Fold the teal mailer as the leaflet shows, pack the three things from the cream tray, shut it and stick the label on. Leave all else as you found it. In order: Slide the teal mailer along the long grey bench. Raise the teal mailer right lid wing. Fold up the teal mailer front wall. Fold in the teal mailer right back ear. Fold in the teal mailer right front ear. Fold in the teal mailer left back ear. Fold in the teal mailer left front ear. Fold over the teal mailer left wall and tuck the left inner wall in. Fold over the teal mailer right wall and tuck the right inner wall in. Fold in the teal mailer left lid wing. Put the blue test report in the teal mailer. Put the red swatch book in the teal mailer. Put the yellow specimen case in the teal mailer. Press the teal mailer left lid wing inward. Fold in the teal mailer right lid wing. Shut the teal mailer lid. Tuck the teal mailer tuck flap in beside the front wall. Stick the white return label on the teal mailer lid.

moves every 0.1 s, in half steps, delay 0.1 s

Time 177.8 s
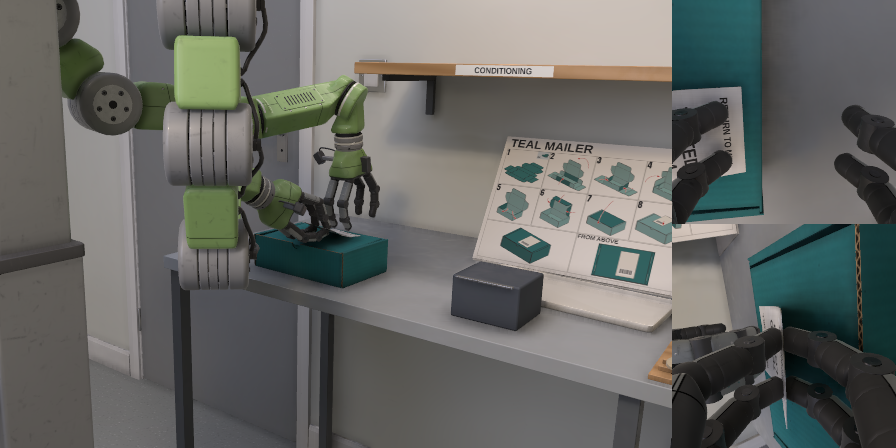C513 R490582581566551556462586466000t518494646i518505646m482505646r482494646e457567471 L507582607509599512559485579073t518544647i518456647m482456647r482544647e437522557

hold
hold
hold
R497496501501500498500 L498500496500502500500
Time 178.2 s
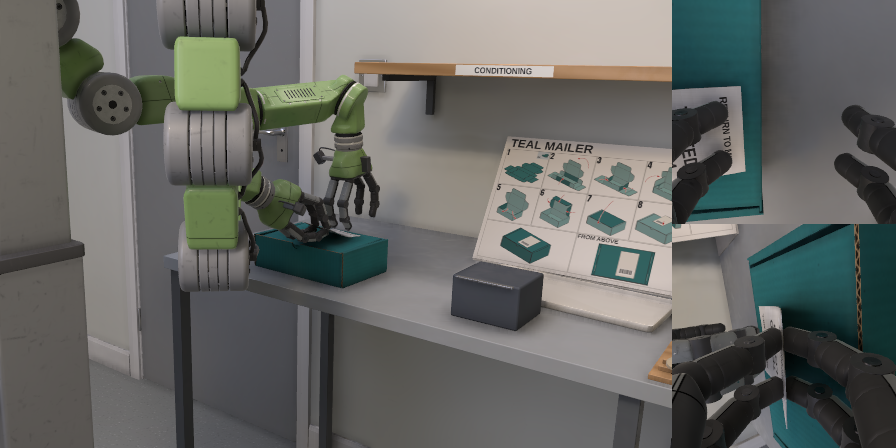C513 R490582581566551556462586466000t518494646i518505646m482505646r482494646e457567471 L508582607509599512559485579073t518544647i518456647m482456647r482544647e437518557

R498492503503502499500 L498504492e500508500
R497490505e499500509 L499504490499502502500e503514499
R498490503 L498506492e501512498
R497494501 L499508494e500508500
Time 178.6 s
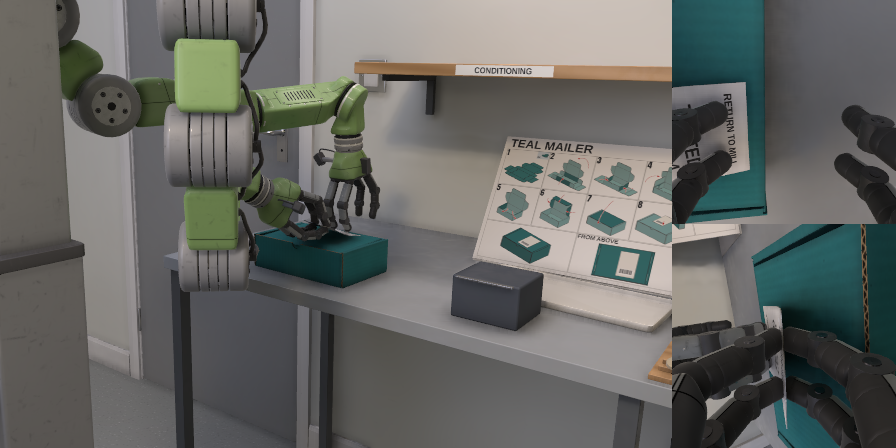C513 R489581581566550556462587467000t518494646i518505646m482505646r482494646e457568472 L507582606508599511560486579073t518544647i518456647m482456647r482544647e437519557

L498516496e502510501
L499518497
L498518499
L498518499
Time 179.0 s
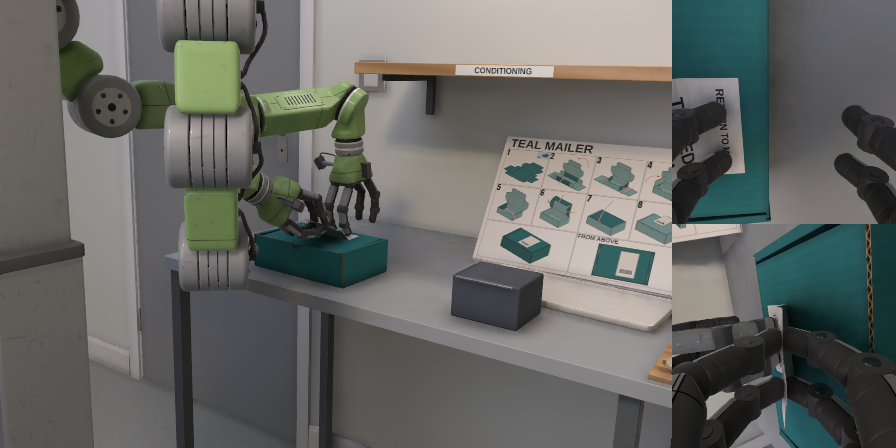C513 R489580582566550556462587467000t518493646i518505646m482505646r482494645e457568473 L508584605508599511560486578074t518544647i518455646m482456646r482544647e437521557

Rr500516491
hold
hold
R500498500t500507497i500492496m500490495r500508496
